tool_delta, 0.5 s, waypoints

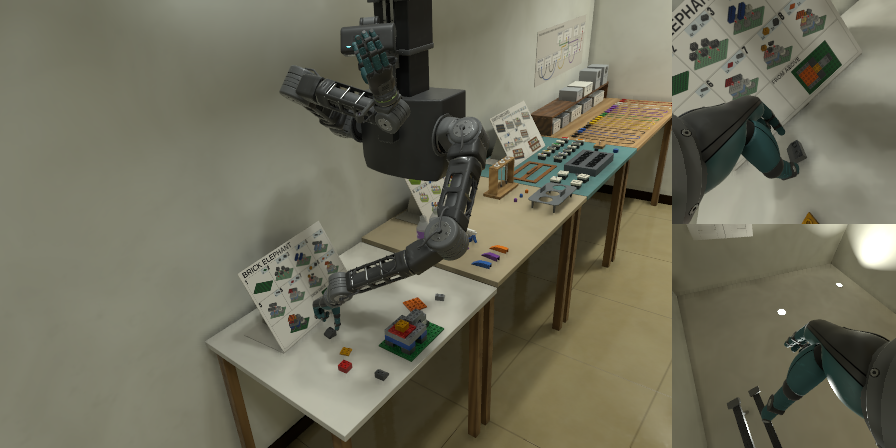R 36 160 1270, -38 -91 20, 10 -25 -96, 96, tips 15 -12 123, 21 106 124, 4 106 125, -13 107 122. L -131 1047 1381, 1 100 0, 65 0 -76, 34, tips 15 -13 124, 15 -80 125, 7 -44 74, -10 -40 66. Base. Camera 1862, -5 44 90, 99 11 0

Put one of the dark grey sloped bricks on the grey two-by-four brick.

R500500500t500500500 L499497519500499501493t500495500i500505500m500500500r500500500 B500500500
